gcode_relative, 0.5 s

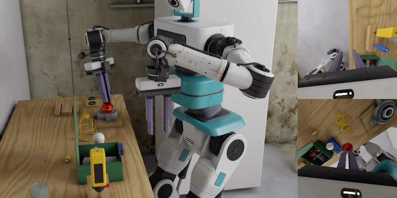R 370 -145 194, -8 19 -98, -94 -35 1, 10. L 421 340 248, 0 0 -100, 97 -26 0, 40. Base. Camera 1025 1291 744, -49 -81 -33, -86 52 -1

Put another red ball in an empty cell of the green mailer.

T1 G91 G1 X60.3 Y133.0 Z0.7 A-0.3 B-0.1 C-5.2 S8.8
